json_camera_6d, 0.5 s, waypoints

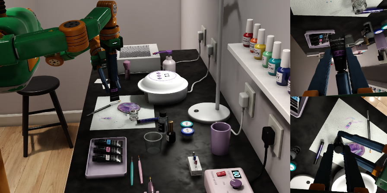R -109 -68 1290, 5 90 43, -49 -35 80, 19. L -111 -29 1315, 34 83 -44, 94 -25 25, 27. Camera 1391, -4 -91 -41
{"right": {"position": [-0.109, -0.068, 1.290], "rotation": [-0.873, 0.244, -0.422, -0.485, -0.355, 0.799], "gripper": 0.019}, "left": {"position": [-0.111, -0.029, 1.315], "rotation": [-0.095, 0.497, 0.862, 0.937, -0.248, 0.246], "gripper": 0.027}}

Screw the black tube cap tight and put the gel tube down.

{"right": {"position": [-0.110, -0.068, 1.291], "rotation": [-0.897, 0.224, -0.380, -0.439, -0.364, 0.821], "gripper": 0.013}, "left": {"position": [-0.111, -0.029, 1.315], "rotation": [-0.094, 0.498, 0.862, 0.937, -0.248, 0.245], "gripper": 0.021}}
